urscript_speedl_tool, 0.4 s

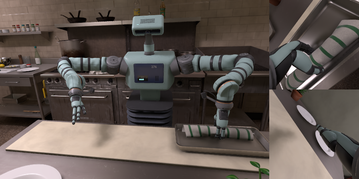R -267 380 714, 5 97 -25, 17 -25 -95, 23, tips 46 87 62, 22 120 82, 3 125 90. L 346 432 677, 8 87 48, 15 -49 86, 43, tips 12 -12 105, 18 -67 106, 3 -68 106. Base. Camera 477, -1 32 95, 100 4 0

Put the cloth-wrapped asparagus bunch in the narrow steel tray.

speedl(in_tool([0.000, 0.000, 0.000, 0.00, 0.00, 0.00]), a=5) # right
rq_move(181) # right
set_thumb([0.000, 0.000, 0.000]) # right
set_index([0.000, 0.000, 0.000]) # right
set_middle([0.000, 0.003, -0.003]) # right
speedl(in_tool([0.002, 0.003, -0.035, 0.00, 0.00, 0.00]), a=5) # left
rq_move(76) # left
set_thumb([0.000, 0.003, 0.000]) # left
set_index([0.000, -0.001, -0.001]) # left
set_middle([0.000, 0.000, 0.000]) # left
set_base([0.000, 0.000, 0.000])
